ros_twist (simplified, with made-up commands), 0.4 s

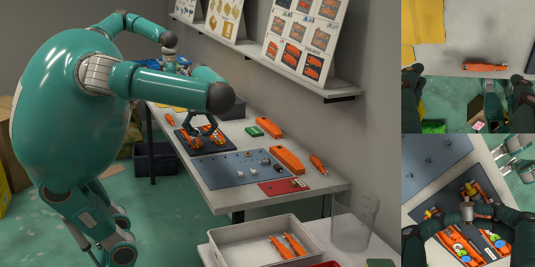R 389 -78 52, 0 -1 -100, -85 52 -1, 15, tips 0 -17 130, 12 15 131, -12 15 131. L 368 273 106, -1 0 -100, 0 -100 0, 126, tips 0 75 145, 12 -74 147, -12 -74 147. Base. Camera -22 -1415 661, 27 88 -39, 95 -30 -2

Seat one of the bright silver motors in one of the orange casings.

right_twist: {linear: {x: -0.008, y: 0.231, z: -0.001}, angular: {x: -0.01, y: 0.01, z: 0.87}}
right_gripper: {position: 0.000}
right_thumb: {thumb_x: 0.000, thumb_y: 0.000, thumb_z: 0.000}
right_index: {index_x: 0.000, index_y: 0.000, index_z: 0.000}
right_middle: {middle_x: 0.000, middle_y: 0.000, middle_z: 0.000}
left_twist: {linear: {x: 0.000, y: 0.000, z: 0.000}, angular: {x: 0.00, y: 0.00, z: 0.00}}
left_gripper: {position: 0.126}
left_thumb: {thumb_x: 0.000, thumb_y: 0.000, thumb_z: 0.000}
left_index: {index_x: 0.000, index_y: 0.000, index_z: 0.000}
left_middle: {middle_x: 0.000, middle_y: 0.000, middle_z: 0.000}
cmd_vel: {linear: {x: 0.000, y: 0.000}, angular: {z: 0.000}}
